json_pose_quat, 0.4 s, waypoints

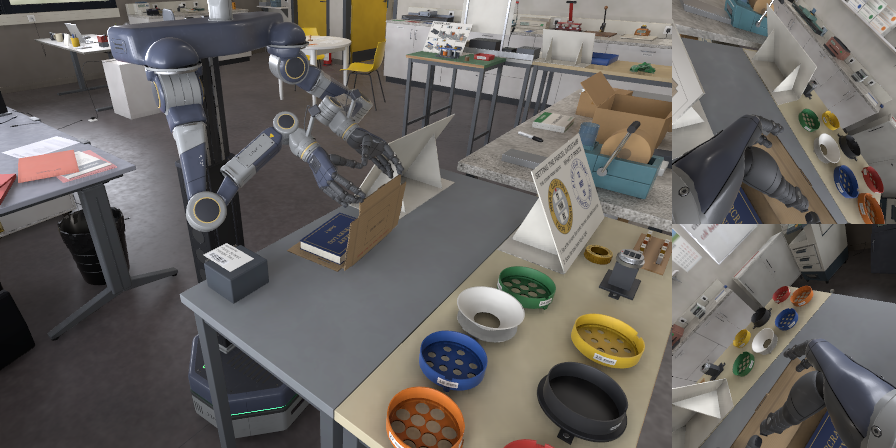R 476 -1 254, 67 61 -42, 53 -79 -31, 96, tips 15 -12 123, 21 104 125, 8 108 125, -13 92 124, -29 104 102. L 476 120 254, 67 -61 -42, -52 -79 31, 96, tips 15 12 123, 21 -106 124, 8 -108 125, -14 -92 124, -28 -102 103. Base. Camera 1012 -898 730, -48 72 -50, 83 56 1
{"right": {"position": [0.476, -0.001, 0.254], "rotation": [0.277, -0.827, -0.164, -0.461], "gripper": 0.096, "thumb": [0.015, -0.012, 0.123], "index": [0.021, 0.104, 0.125], "middle": [0.008, 0.108, 0.125], "ring": [-0.013, 0.092, 0.124], "little": [-0.029, 0.104, 0.102]}, "left": {"position": [0.476, 0.120, 0.254], "rotation": [0.277, 0.827, -0.163, 0.461], "gripper": 0.096, "thumb": [0.015, 0.012, 0.123], "index": [0.021, -0.106, 0.124], "middle": [0.008, -0.108, 0.125], "ring": [-0.014, -0.092, 0.124], "little": [-0.028, -0.102, 0.103]}, "base": [0.000, 0.000, 0.000]}

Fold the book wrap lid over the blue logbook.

{"right": {"position": [0.441, 0.000, 0.242], "rotation": [0.286, -0.830, -0.156, -0.454], "index": [0.021, 0.105, 0.124], "middle": [0.001, 0.106, 0.126], "ring": [-0.012, 0.106, 0.121], "little": [-0.028, 0.104, 0.103]}, "left": {"position": [0.441, 0.120, 0.242], "rotation": [0.285, 0.829, -0.157, 0.455], "index": [0.021, -0.105, 0.124], "middle": [0.003, -0.105, 0.126], "ring": [-0.013, -0.107, 0.122], "little": [-0.028, -0.104, 0.102]}}
